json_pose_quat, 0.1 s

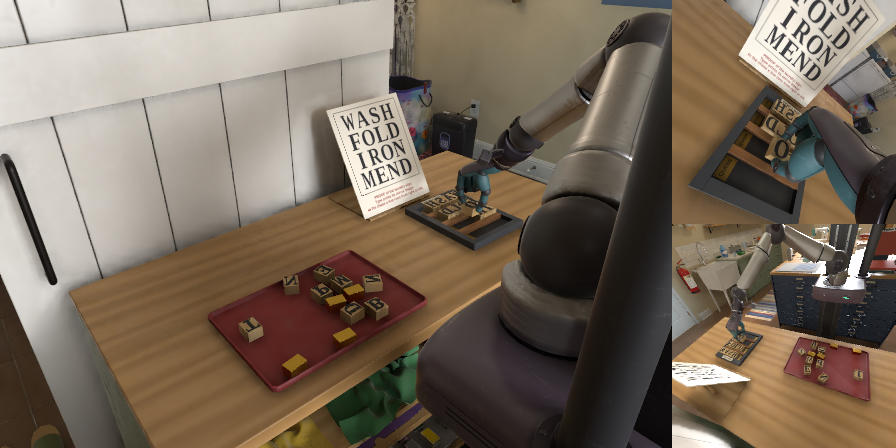R 512 -419 61, 0 0 -100, 100 -2 0, 19, tips 15 23 124, 14 69 125, 7 45 62, -10 43 56, -22 42 51. Base. Camera -162 501 636, 70 -52 -49, -62 -79 -3
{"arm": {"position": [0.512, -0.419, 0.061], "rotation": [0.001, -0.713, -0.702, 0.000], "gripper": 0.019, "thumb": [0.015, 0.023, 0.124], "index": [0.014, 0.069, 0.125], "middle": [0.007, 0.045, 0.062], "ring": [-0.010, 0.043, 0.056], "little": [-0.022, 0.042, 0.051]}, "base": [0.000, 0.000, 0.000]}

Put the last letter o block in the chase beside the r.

{"arm": {"position": [0.513, -0.418, 0.058], "rotation": [-0.013, -0.712, -0.701, -0.016], "gripper": 0.003, "thumb": [0.016, 0.038, 0.120], "index": [0.016, 0.054, 0.121], "middle": [0.007, 0.044, 0.063]}}
